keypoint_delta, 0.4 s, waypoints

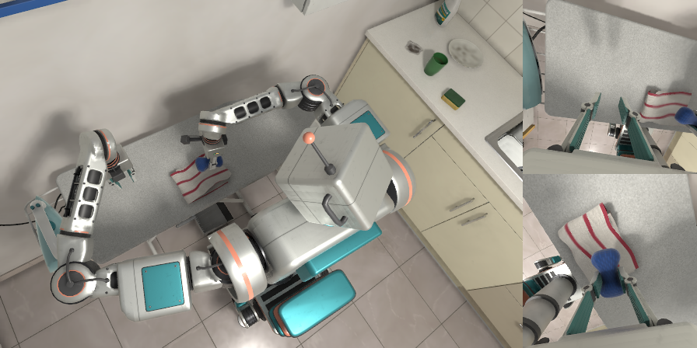R 5 1169 574, 0 100 0, -35 0 94, 35. L -268 1111 448, 7 100 5, 83 -9 55, 41. Camera 2141, 15 90 41, 99 -17 0

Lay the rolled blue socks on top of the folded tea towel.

R485550473500500503499500493 L500500500
